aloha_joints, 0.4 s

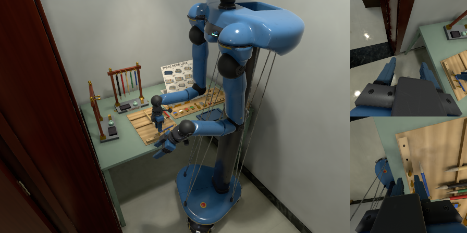R joints -16 -10 108 0 -97 0, 360 -135 903, 0 0 -100, 27 -96 0, 28. L joints 16 -21 135 24 -79 -24, 420 222 1063, 62 -23 -75, -23 -97 11, 62. Torso joints 822. Base. Camera 490 962 1851, -17 -77 -61, -97 23 -1
[0.280, -0.367, 2.358, 0.414, -1.387, -0.417, 0.66, -0.282, -0.182, 1.878, -0.001, -1.695, 0.005, 0.30, 0.822, 0.000, 0.000, 0.000]

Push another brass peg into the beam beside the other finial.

[0.280, -0.367, 2.359, 0.415, -1.387, -0.417, 0.65, -0.270, -0.186, 1.857, -0.001, -1.670, -0.007, 0.39, 0.822, 0.000, 0.000, 0.000]
